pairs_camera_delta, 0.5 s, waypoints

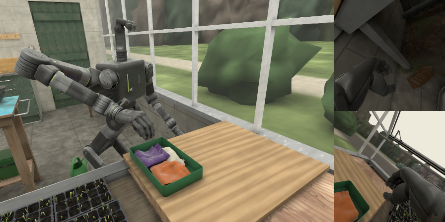R -71 94 760, 54 84 4, 70 -42 -58, 19, tips 15 30 124, 21 64 126, 4 63 125, -12 64 122, -28 66 110. L 128 289 1558, 3 93 35, -93 -10 35, 35, tips 15 -21 124, 21 -71 125, 4 -72 125, -12 -73 122, -27 -75 109. Base. Camera 1379, -4 -93 -36

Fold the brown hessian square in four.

R: position x=+0 y=+0 z=+0 grip=+1 thumb thumb_x=+0 thumb_y=+0 thumb_z=+0 index index_x=+0 index_y=+0 index_z=+0 middle middle_x=+0 middle_y=+1 middle_z=+0 ring ring_x=+0 ring_y=+0 ring_z=+0 little little_x=+0 little_y=+0 little_z=+0 | L: position x=+4 y=+96 z=+89 rotation rx=-0.7 ry=-21.4 rz=-8.3 grip=-1 thumb thumb_x=+0 thumb_y=+0 thumb_z=+0 index index_x=+0 index_y=+0 index_z=+0 middle middle_x=+0 middle_y=+1 middle_z=+0 ring ring_x=+0 ring_y=+0 ring_z=+0 little little_x=+0 little_y=+0 little_z=+0 | base forward=+0 left=+0 turn_left=+0.0
